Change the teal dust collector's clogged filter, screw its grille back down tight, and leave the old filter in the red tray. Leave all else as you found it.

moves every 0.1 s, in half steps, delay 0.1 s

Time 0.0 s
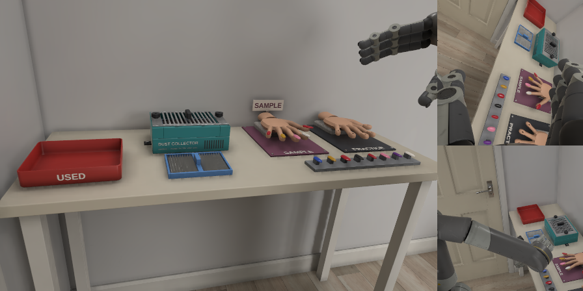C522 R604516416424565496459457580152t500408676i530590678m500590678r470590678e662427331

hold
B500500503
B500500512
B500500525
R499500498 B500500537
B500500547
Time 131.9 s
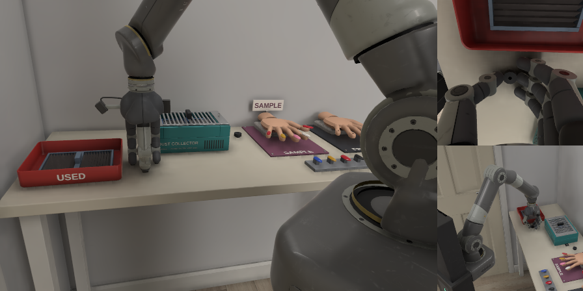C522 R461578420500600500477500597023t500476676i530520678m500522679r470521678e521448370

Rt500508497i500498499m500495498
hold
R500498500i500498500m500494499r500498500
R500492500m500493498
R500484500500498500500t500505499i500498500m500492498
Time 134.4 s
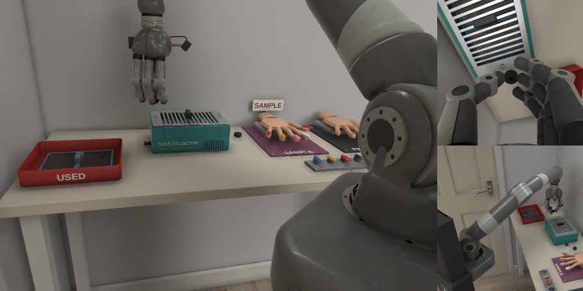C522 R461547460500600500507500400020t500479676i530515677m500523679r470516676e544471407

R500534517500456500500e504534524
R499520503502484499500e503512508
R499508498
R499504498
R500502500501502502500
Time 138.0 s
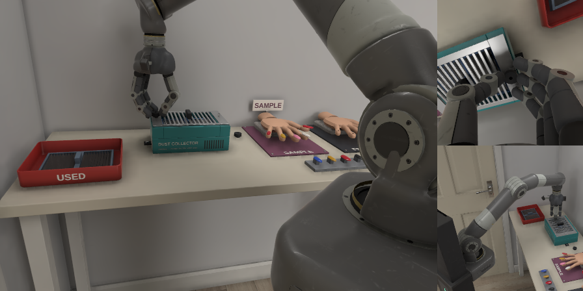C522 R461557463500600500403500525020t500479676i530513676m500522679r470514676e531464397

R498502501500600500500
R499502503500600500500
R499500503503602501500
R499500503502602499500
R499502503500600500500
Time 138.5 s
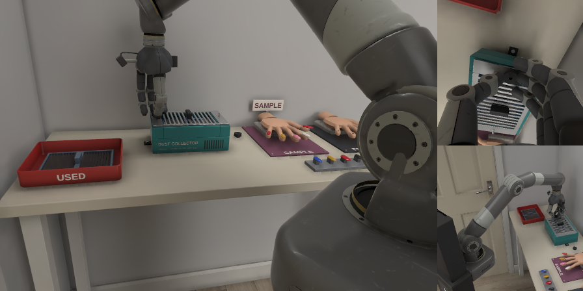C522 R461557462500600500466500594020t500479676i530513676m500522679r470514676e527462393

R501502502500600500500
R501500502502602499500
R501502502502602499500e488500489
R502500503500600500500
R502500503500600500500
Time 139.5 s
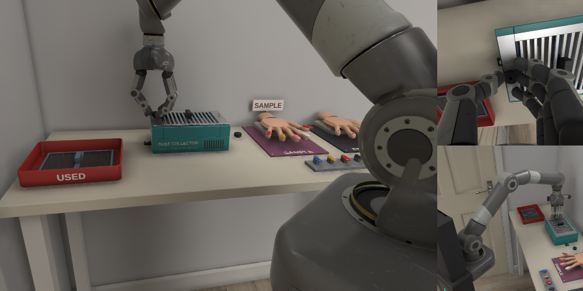C522 R461557463500600500600500493020t500478676i530513676m500522679r470514676e517462385

R503502501500604500500e483502490
R502502499499606498500
R502500499499600498500
R502500499500570500500
R502500499500544500500
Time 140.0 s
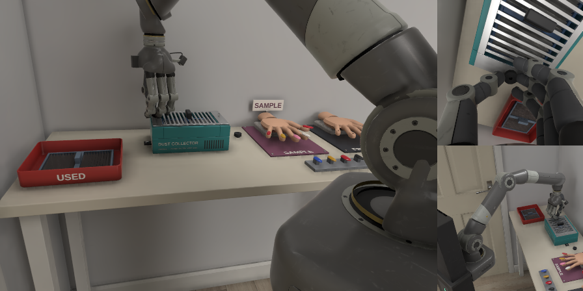C522 R461557463500600500548500412020t500479676i530513676m500522679r470514676e511463381

R502500499500534500500
R500502500500530500500
R502500499500530500500
R502502499499530498500e479508487
R502502499499532498500e456522474
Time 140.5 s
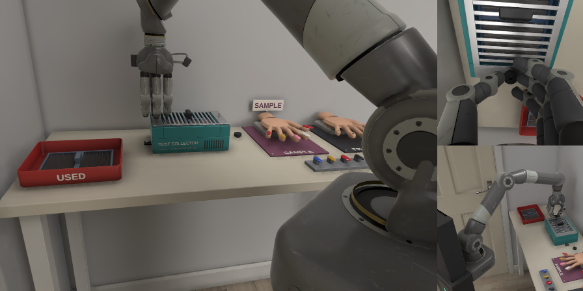C522 R461557463499600500521500402020t500479676i530513676m500522679r470514676e509464380

R502502499499532498500e441534463
R502502499500532500500e435542462
R500502500500532500500e438550465
R500502500500534500500e441558470
R500500500500534500500e443566473
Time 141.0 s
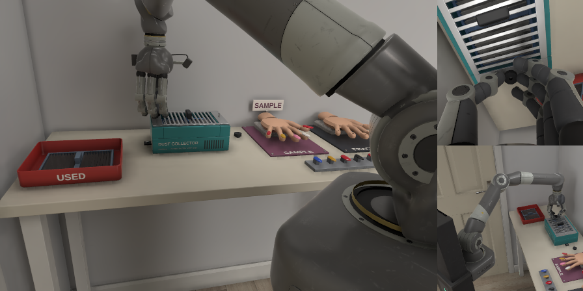C522 R461557463500600499489499401020t500479676i530513676m500522679r470514676e494473371

R499500498502530499500e451566480
R497500499502516499500
hold
hold
R499500498i500499500r500499500e496506501
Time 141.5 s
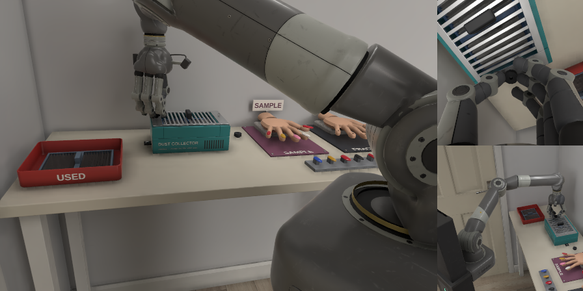C522 R461557463500600500472500404020t500479676i530513676m500522679r470514676e485485367

R499498498500496500500t500505498m500494498e493510497
R499496498500492500500t500499500i500501500m500501500r500501500e494508499
R499496498500478500500t500498500i500502500m500502500r500502500e497504499
R500496500500458500500t500497500i500504500m500503500r500504500
R500498500500428500500t500497500i500505500m500504500r500505500
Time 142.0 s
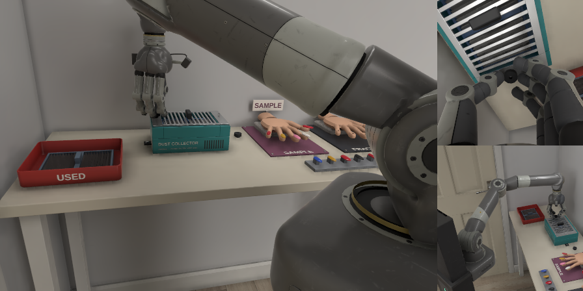C522 R461557463500600500485500401024t500477676i530514676m500524679r470515676e484486367

R500500500500406500500t500493500i500509501m500505500r500509501
R502500499500402500500t500495499i500509501m500503499r500509501
R503500501500404500500i500508501m500501499r500507501
R500500500500402500500i500505501m500499499r500504501
R500498500500396500500
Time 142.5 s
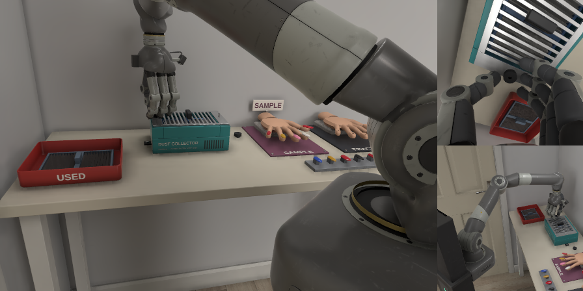C522 R461557463500600500567500426034t500471676i530525677m500528678r470525677e489478368

R500498500500394500500
R501500502500394500500
R500500500500394500500r500501500
R500500500500394500500
R502500499500394500500
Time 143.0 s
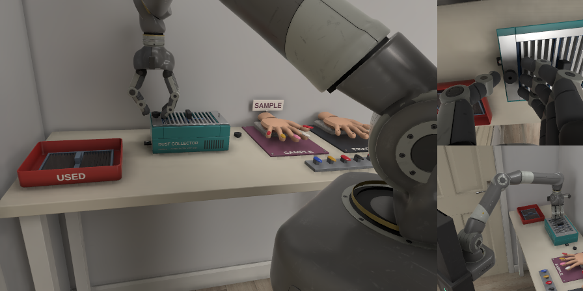C522 R461557463501600500598499519034t500471675i530526678m500527678r470527678e497471372

R500500500500394500500
R500498500500394500500
R500500500498394501500
R502500499498392501500
R502500499500392500500
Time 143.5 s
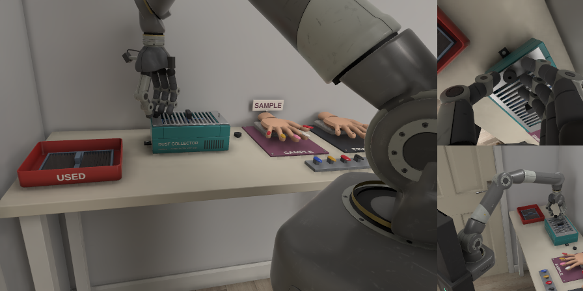C522 R461557463500600500534500594033t500471675i530526678m500527678r470527678e504466377

R500498500500394500500
R500500500500394500500
R501502502500394500500
R500500500498394501500
R500498500498394501500
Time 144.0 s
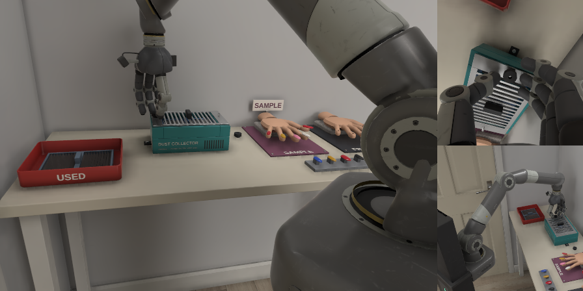C522 R461557463500600500429500570033t500471675i530526678m500527678r470527678e513462382

R500500500500394500500
R500500500500394500500
R500500500500396500500
R500500500500398500500
R500500500500398500500e512500511
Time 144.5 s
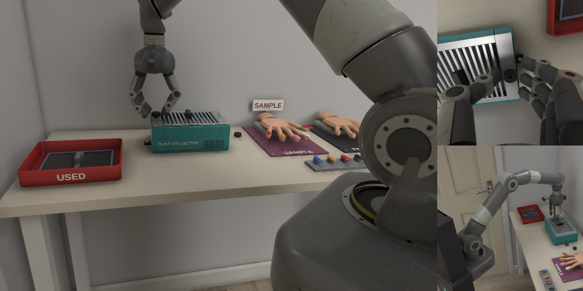C522 R461557463500600500401500486033t500471675i530526678m500527678r470527678e518462386

R500500500500400500500
R500500500500400500500
R503500501500398500500
R500500500500398500500
R499500498500410500500
